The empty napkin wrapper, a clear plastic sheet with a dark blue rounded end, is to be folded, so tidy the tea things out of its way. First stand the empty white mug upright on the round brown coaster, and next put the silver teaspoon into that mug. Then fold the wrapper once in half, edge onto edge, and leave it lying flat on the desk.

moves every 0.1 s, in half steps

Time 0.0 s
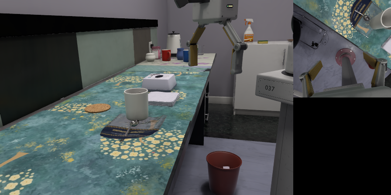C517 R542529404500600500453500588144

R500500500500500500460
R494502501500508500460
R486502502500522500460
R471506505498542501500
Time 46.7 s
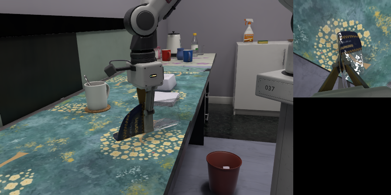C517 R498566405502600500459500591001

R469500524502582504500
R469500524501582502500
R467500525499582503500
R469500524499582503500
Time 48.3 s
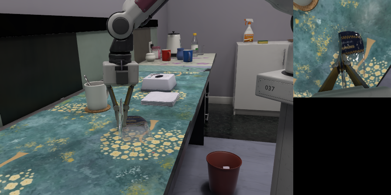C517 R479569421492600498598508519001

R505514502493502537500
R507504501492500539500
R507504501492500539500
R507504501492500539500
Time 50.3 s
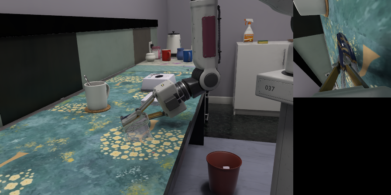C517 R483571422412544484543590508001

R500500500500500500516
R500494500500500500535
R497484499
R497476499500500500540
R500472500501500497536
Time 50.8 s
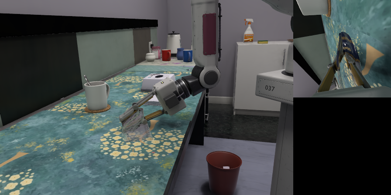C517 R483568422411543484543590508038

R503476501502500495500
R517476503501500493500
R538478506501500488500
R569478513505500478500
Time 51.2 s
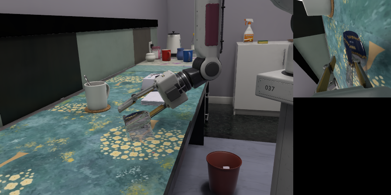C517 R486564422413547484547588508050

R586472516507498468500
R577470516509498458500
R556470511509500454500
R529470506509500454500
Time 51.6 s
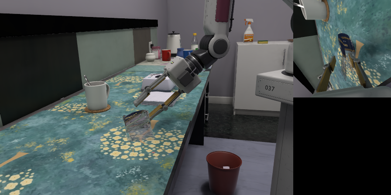C517 R499559424426565486564576512050

R510468502510500455500
R496466500509500458500
R488464497509500458500
R486464498510498457500
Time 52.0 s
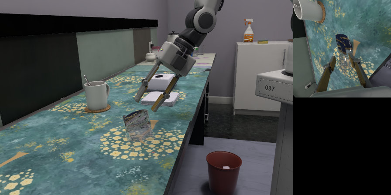C517 R499554425445583490581556515050

R485464496512494456510
R486468498516482459500
R485472496518470464500
R488482497519458475500
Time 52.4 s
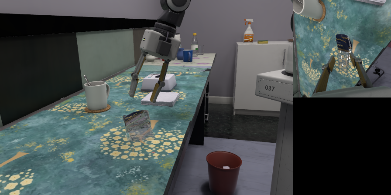C517 R496548424467594494590534527060

R490492498519450484500
R493498499517446489500
R491500500516446492500
R490500498514446493500
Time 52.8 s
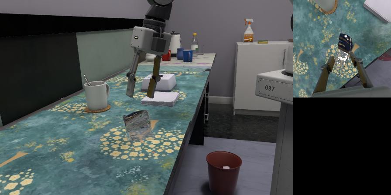C517 R494546424477597495580522556060

R490500498514444493500
R490498498514444491500
R493498499514444491500
R493498499511444490500
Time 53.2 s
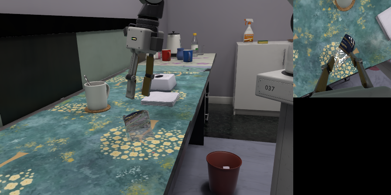C517 R493546423483598497557512581060

R492498497509444491500
R490498498509444491500
R490500498509444491500
R490498498509442491500
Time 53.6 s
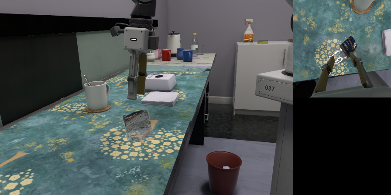C517 R491546423489599498527505596060

R490500498507444492500
R492500497505446493500
R493498499504450494500
R495498498504460494500
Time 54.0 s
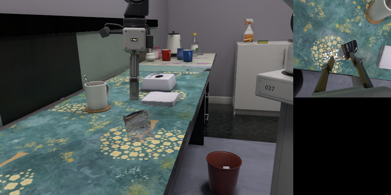C517 R490546423495600499494501600060

R496498500502472495500
R497500499
hold
hold
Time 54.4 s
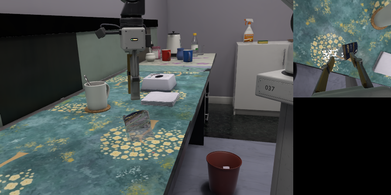C517 R489546423497600499482500598060

hold
R502516499500500500525
R505536496501500497500
R510562493502500495500
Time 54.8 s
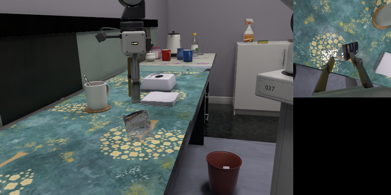C517 R490549422498600500482500598066

R514578491502500495500
R517582494
R519578498
R518568500
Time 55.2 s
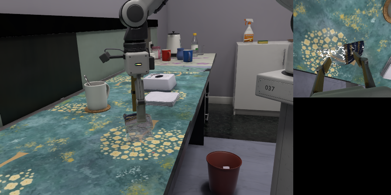C517 R492563421500600500482500598085

R514558502
R512546501
R504530500
R502500499
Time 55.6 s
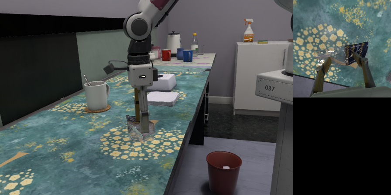C517 R494570422500600500482500598085

R495474498
R473452495
R451446490
R444456489
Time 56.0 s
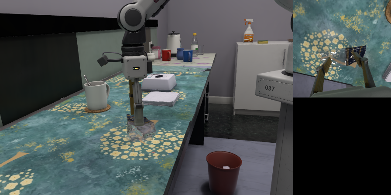C517 R489563421500600500482500598085

R452470492
R471486496
hold
R497498499
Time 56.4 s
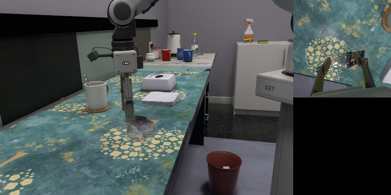C517 R484560420500600500482500598085

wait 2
R510508497500506500503
R517516498500512500500
R516524497499514498500
R505530497500512500500
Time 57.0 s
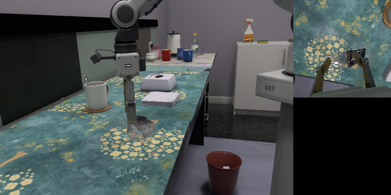C517 R486562420500600500487500599088

R494532496
R486532498
R481528498
R479526499
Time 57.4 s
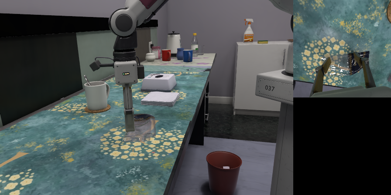C517 R484567419500600500490500599088

R484524499
R488522499
R493516499
R497504499
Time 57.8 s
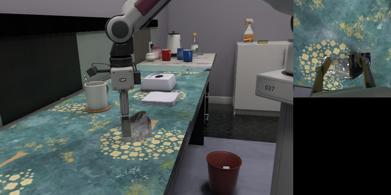C517 R482571419500600500490500599088

R500482500
R504460500
R503444501
R504446500
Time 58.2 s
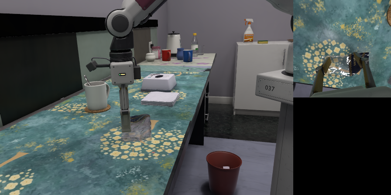C517 R482566419500600500490500599088

R502464499
hold
hold
hold
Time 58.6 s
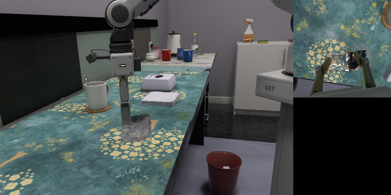C517 R483561419500600500490500599088

hold
R512494507500506500467
R527490514500514500500
R551498518500520500500
R565516515500520500500
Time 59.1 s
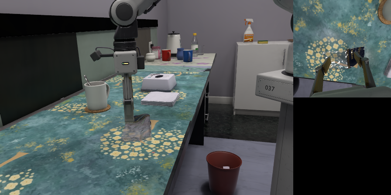C517 R487560421500600500496500600087

R558538510499514498500
R538552506
R516552501
R507540501
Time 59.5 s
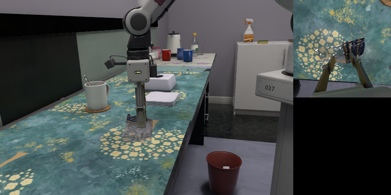C517 R494568422500600500502500600055

R502522499
R500510500
hold
R500500500
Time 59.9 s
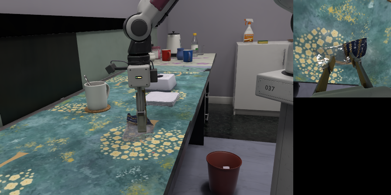C517 R495570422500600500502500600055

R500484500
R500462500
R500432500
R500416500
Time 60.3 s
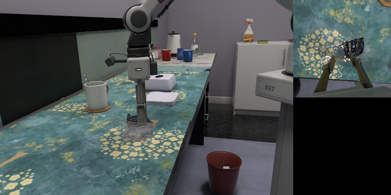C517 R495563422500600500502500600055

R500420500
R500440500
R500466500
hold
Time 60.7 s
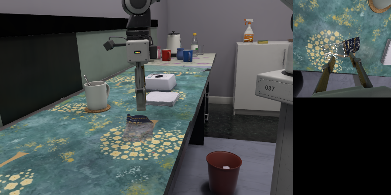C517 R495553422500600500502500600055

hold
hold
hold
R511480504501500502540
R525460506500500504540
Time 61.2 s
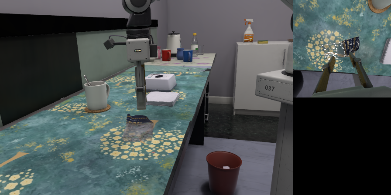C517 R495552422500600500502500600055

R545428510499500507540
R559412511497500508540
R566398512498500510540
R564402513497500508540
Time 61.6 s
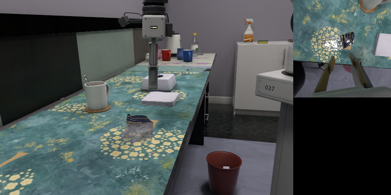C517 R505536424494600499502502600055

R554418511499500507540
R540442509499500503540
R522468505501500502540
R510486502500500500540
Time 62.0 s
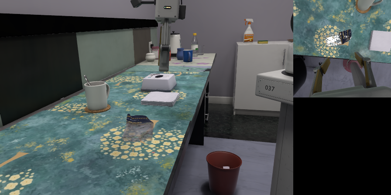C517 R512527425491600498502502600095

R502496499500500500540
R500500500499500498540
R500500500501500497531
hold
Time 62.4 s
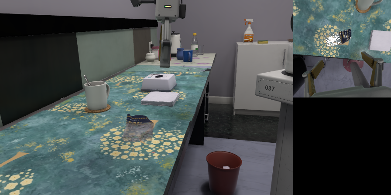C517 R512526425492600498502502600135

R500500500500500500500
hold
hold
hold
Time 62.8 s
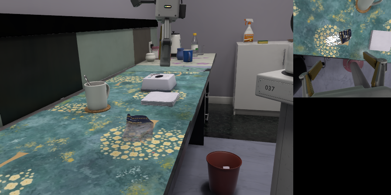C517 R512526425492600498502502600144

hold
hold
hold
hold
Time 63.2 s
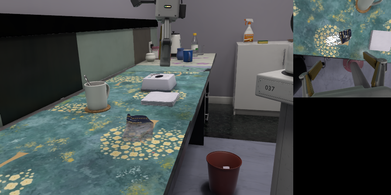C517 R512526425492600498502502600144

hold
hold
hold
hold
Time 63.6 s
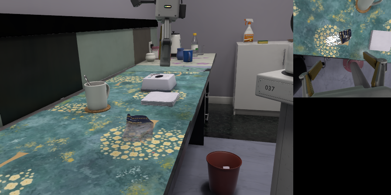C517 R512526425492600498502502600144

done
